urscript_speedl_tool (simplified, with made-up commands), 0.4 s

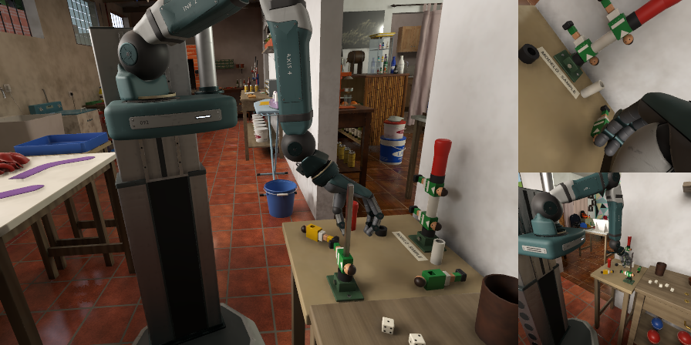R 208 353 590, 7 96 -26, 100 -8 -3, 35, tips 15 22 124, 21 71 126, 4 72 126. Base. Camera 467, -1 33 94, 100 4 0

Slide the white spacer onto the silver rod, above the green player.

speedl(in_tool([0.018, 0.113, 0.009, -0.07, 0.41, 0.54]), a=5)
rq_move(163)
set_thumb([0.000, 0.000, 0.000])
set_index([0.000, 0.000, 0.000])
set_middle([0.000, 0.000, 0.000])
set_base([0.000, 0.000, 0.000])
